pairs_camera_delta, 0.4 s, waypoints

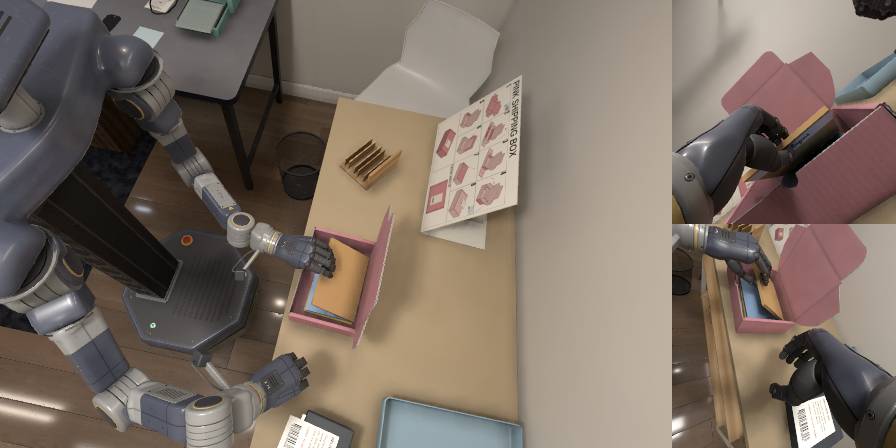R -119 316 770, -7 42 91, 80 -51 30, 42, tips 15 19 124, 21 75 125, 4 76 125, -13 75 122, -28 78 110. L -25 121 918, 72 47 51, -60 4 80, 7, tips 16 -35 125, 21 -59 125, 3 -56 125, -12 -53 121, -28 -55 109. Base. Camera 1753, 7 -42 -91

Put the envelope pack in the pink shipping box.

R: position x=+0 y=+0 z=+0 rotation rx=-0.1 ry=+0.0 rz=+0.0 grip=+1 thumb thumb_x=+0 thumb_y=+0 thumb_z=+1 index index_x=+0 index_y=+0 index_z=+0 middle middle_x=+0 middle_y=+0 middle_z=+0 ring ring_x=+0 ring_y=+0 ring_z=+0 little little_x=+0 little_y=+1 little_z=+0 | L: position x=-2 y=+3 z=+7 rotation rx=-1.2 ry=-14.6 rz=+4.2 grip=+23 thumb thumb_x=-1 thumb_y=+14 thumb_z=-1 index index_x=+0 index_y=-14 index_z=+0 middle middle_x=+0 middle_y=-14 middle_z=+0 ring ring_x=+0 ring_y=-17 ring_z=+0 little little_x=+1 little_y=-14 little_z=+0 | base forward=+0 left=+0 turn_left=+0.0
